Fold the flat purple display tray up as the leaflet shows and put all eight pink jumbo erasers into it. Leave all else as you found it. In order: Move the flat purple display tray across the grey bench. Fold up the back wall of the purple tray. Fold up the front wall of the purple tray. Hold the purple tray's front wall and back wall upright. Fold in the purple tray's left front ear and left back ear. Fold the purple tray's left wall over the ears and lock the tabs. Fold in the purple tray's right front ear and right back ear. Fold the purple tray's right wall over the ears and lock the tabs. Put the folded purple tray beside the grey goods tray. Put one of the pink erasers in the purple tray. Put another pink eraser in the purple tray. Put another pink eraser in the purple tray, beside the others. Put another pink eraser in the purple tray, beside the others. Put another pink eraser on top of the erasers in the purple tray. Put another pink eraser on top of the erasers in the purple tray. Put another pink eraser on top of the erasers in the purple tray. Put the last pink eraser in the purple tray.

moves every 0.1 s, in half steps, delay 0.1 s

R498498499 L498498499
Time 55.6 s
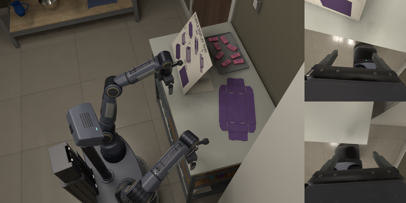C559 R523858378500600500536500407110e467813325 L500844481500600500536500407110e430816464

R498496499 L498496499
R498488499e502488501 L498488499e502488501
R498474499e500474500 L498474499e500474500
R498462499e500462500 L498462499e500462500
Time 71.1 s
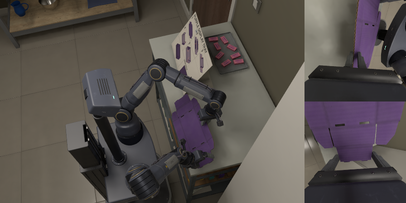C559 R546868377562577514574436520103e476768323 L548854424481598495405480478002e491782463

hold
L496502499
hold
R501496502 L498504499501500498500
R506504502499504510500 L504514501503502490500
R512512503498504520500 L512526501504502480500
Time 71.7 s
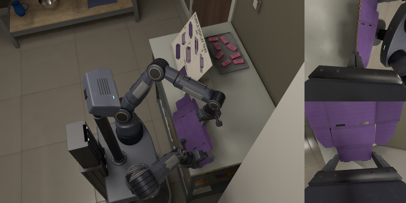C559 R546868377561578514575437520103e478768324 L548854424482598495404481477001e490782464

R515514504497502524500 L516532503505502474500
R515516504497502526500 L516534503505502474500
R513516504497504524500 L513534504505502474500
R510516503497504524500 L512536503505502474500
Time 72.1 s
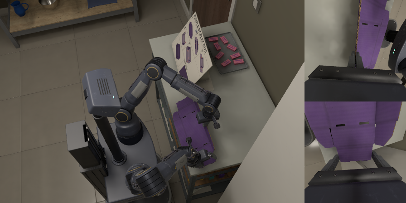C559 R549872378545589510586454522103e486769326 L551861424498600499403498477001e487779464

R509518505495504524500 L512536503505502474500
R509518505496502522500 L510536503505502474500
R508520502496502522500 L508538502507500475500
R506520502495502524500 L506538502505500474500
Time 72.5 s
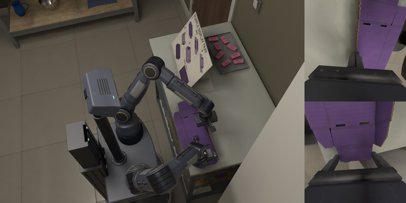C559 R551877378527596506593472523103e496772329 L553868425516599503404516478001e485777463

R503520503495500524500 L505540504505500476500
R501520502495500524500 L503540503507500477500
R499522502496500522500 L501540502507500475500
R500520500496500520500 L499536502505500476524
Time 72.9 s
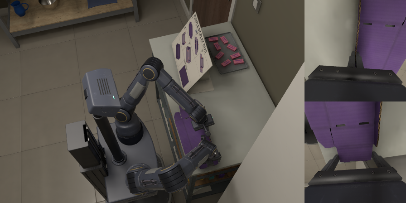C559 R552882379507600501597493523103e507777332 L554876425533594508408534479001e483776458

R500512500497498512500 L505520504502500486500
L513502506500500494540
L517496507498500499540
L517494507498500499537
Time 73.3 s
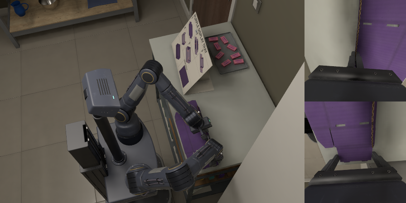C559 R553884379500600500598500522103e510779333 L555879425541591509411542480007e483775456

L514490502
L510482503
L498454501
R496498501499502502500 L482428499500498500507
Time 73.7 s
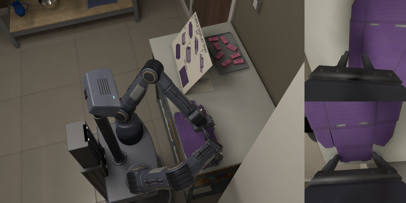C559 R553884379500600500597500524103e510779332 L559876426541591509411542480044e482775458

R486494498499506510500 L467430499
R476488497497508518500 L453448503501500498500
R468486495497510526500 L438452507501500496500
R464482494495512530500 L422446509501500496500
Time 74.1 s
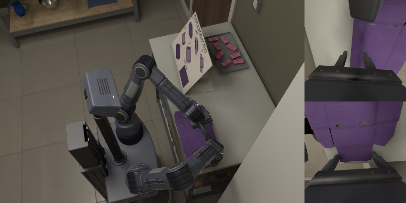C559 R549883378491600498598509519103e511780332 L551863427542590509412543479050e469770462

R464482494495512532500 L410450509501504496500
R466482496495512530500 L405466512501506496500
R472486496495510526500 L400488513501510496500
R478490496497508518500 L402512513501514498500
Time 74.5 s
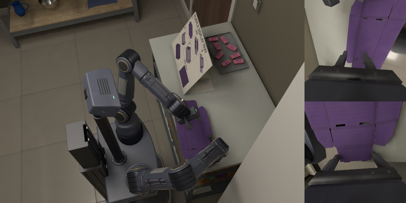C559 R542879377469595497594531510103e514782333 L532854429546589508413546482050e449767469

R488494499499504510500 L409532513501516498500
L424546511501516498500
L460556507501512498500
L498558506
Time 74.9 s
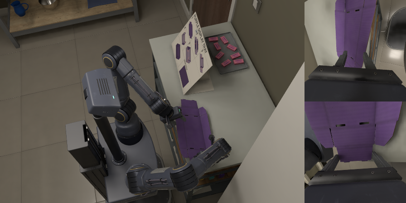C559 R540878377463593497592538507103e514782333 L516860431548588504413548492050e438768474

L516552503
L516536501500500500482
L513514500
L512498501500500500464
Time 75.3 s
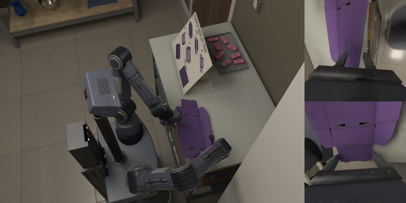C559 R541878377463593497592538508103e514782333 L518871432548588503413548494050e448767470

L512492501
L510492501500500500460
L510492501500500500471
L510492501
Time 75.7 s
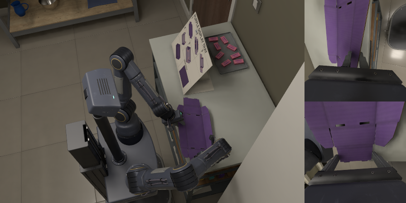C559 R541878377463593497593537505103e514782333 L520870432548588503412548494016e449767470

hold
hold
hold
R502500501501496496500 L502506499500496515500
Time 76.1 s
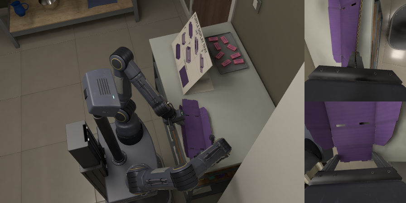C559 R541878377463593497593537506103e514782333 L521869432548588502413548494002e449767470

R508504502501494490500 L504510499497494530500
R510506503502492486500 L505514497497492539500
R510504501503492488500 L505514497497492539500
R510504501503492488500 L505514497497494541500
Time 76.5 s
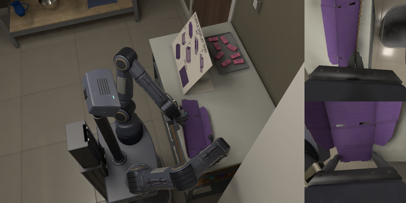C559 R543879377469595496595531509103e513781333 L522871432533594502406533492002e455768470

R512506503503492488500 L505516497497494541500
R512504503501492488500 L504516499495494538500
R512504503501494490500 L504516499495494538500
R512506503503494490500 L504516499495494540500
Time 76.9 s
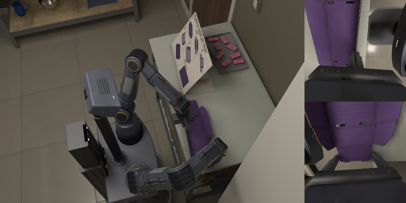C559 R546881377480598496597520514103e511780333 L524873431502600500401502487002e471772469

R512506501503494490500 L504518499495494540500
R512504501503494490500 L504518499493494538500
R512504501503494490500 L504518499493494538500
R512506503501496490500 L504520499493496540500
